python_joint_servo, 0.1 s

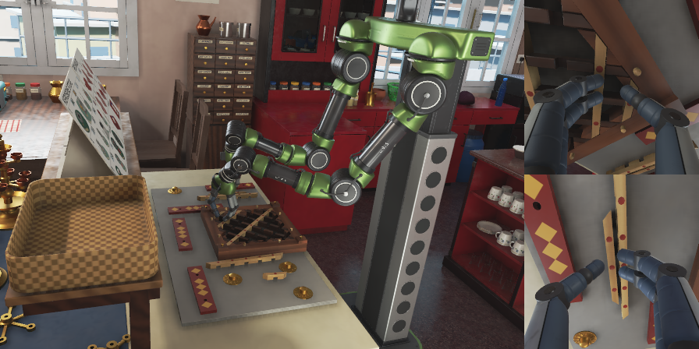R joints 5 9 104 -37 -108 -110, 494 -310 73, -6 9 -99, 0 100 9, 15, tips 0 -17 145, 12 15 147, -12 15 146. L joints -27 22 82 12 -66 161, 596 -63 62, 0 0 -100, 72 -70 0, 19, tips 0 19 146, 12 -18 147, -12 -17 146. Torso joints 588. Base. Camera 961 1331 808, -31 -87 -37, -95 31 8
right.servo_j([0.089, 0.156, 1.811, -0.648, -1.886, -1.915])
right.gripper.move(0.015)
right.move_thumb(0.000, -0.017, 0.145)
right.move_index(0.012, 0.015, 0.147)
right.move_middle(-0.012, 0.015, 0.146)
left.servo_j([-0.468, 0.390, 1.433, 0.211, -1.155, 2.817])
left.gripper.move(0.019)
left.move_thumb(0.000, 0.019, 0.146)
left.move_index(0.012, -0.018, 0.147)
left.move_middle(-0.012, -0.017, 0.146)
torso.move(0.588)
base.move(0.000, 0.000, 0.000)

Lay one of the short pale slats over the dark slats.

right.servo_j([0.099, 0.109, 1.793, -0.624, -1.790, -1.843])
right.move_middle(-0.012, 0.016, 0.147)
left.servo_j([-0.449, 0.386, 1.478, 0.241, -1.201, 2.787])
left.gripper.move(0.020)
left.move_thumb(0.000, 0.020, 0.146)
left.move_index(0.012, -0.017, 0.147)
